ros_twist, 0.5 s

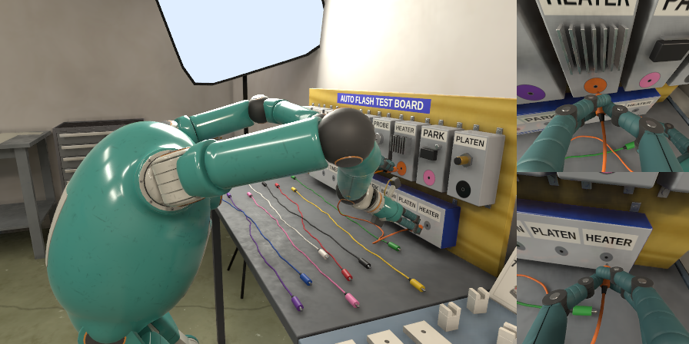R 654 -215 80, 84 6 -53, 14 -98 11, 0, tips 0 -8 144, 12 -1 143, -12 15 148. L 655 -101 210, 84 -16 -51, -20 -98 -2, 0, tips 0 8 143, 12 3 144, -12 -15 148. Base. Camera 2 -937 462, 29 92 -25, 95 -31 -2

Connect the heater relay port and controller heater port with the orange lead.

right_twist: {linear: {x: 0.011, y: 0.005, z: 0.002}, angular: {x: 0.01, y: -0.02, z: 0.00}}
right_gripper: {position: 0.000}
right_thumb: {thumb_x: 0.000, thumb_y: 0.000, thumb_z: 0.000}
right_index: {index_x: 0.000, index_y: 0.000, index_z: 0.000}
right_middle: {middle_x: 0.000, middle_y: 0.000, middle_z: 0.000}
left_twist: {linear: {x: 0.011, y: 0.003, z: 0.001}, angular: {x: 0.01, y: 0.01, z: 0.02}}
left_gripper: {position: 0.000}
left_thumb: {thumb_x: 0.000, thumb_y: 0.000, thumb_z: 0.000}
left_index: {index_x: 0.000, index_y: 0.000, index_z: 0.000}
left_middle: {middle_x: 0.000, middle_y: 0.000, middle_z: 0.000}
cmd_vel: {linear: {x: 0.000, y: 0.000}, angular: {z: 0.000}}
